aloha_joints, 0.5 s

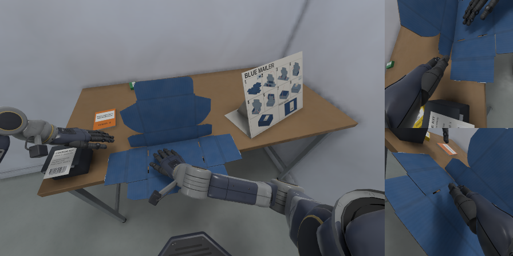R joints 31 35 -94 118 4 -80 52, 373 44 804, 9 11 -99, 90 43 13, 29, tips 56 104 75, 27 143 97, 3 152 103, -18 145 98, -39 121 88. L joints 72 68 -68 96 81 -90 -32, 450 331 892, -10 18 -98, -64 74 21, 30, tips 56 -104 75, 27 -144 96, 4 -154 102, -18 -145 97, -39 -121 88. Torso joints 498. Base. Head -8 48. Camera 111 -10 1358, 66 -10 -74, -14 -99 0
[1.254, 1.187, -1.194, 1.676, 1.405, -1.568, -0.564, 0.31, 0.056, -0.104, 0.075, 0.027, -0.144, 0.096, 0.004, -0.154, 0.102, -0.018, -0.145, 0.097, -0.039, -0.121, 0.088, 0.537, 0.611, -1.644, 2.064, 0.075, -1.392, 0.905, 0.31, 0.056, 0.104, 0.075, 0.027, 0.143, 0.097, 0.003, 0.152, 0.103, -0.018, 0.145, 0.098, -0.039, 0.121, 0.088, 0.498, 0.000, 0.000, 0.000, -0.144, 0.832]

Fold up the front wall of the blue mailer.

[1.255, 1.184, -1.196, 1.676, 1.403, -1.566, -0.566, 0.31, 0.055, -0.104, 0.075, 0.027, -0.144, 0.096, 0.004, -0.154, 0.102, -0.018, -0.144, 0.098, -0.040, -0.123, 0.085, 0.693, 0.797, -1.449, 2.275, 0.492, -1.563, 0.670, 0.31, 0.056, 0.103, 0.075, 0.027, 0.143, 0.097, 0.004, 0.153, 0.102, -0.018, 0.145, 0.097, -0.040, 0.123, 0.085, 0.499, 0.000, 0.000, 0.000, -0.142, 0.832]
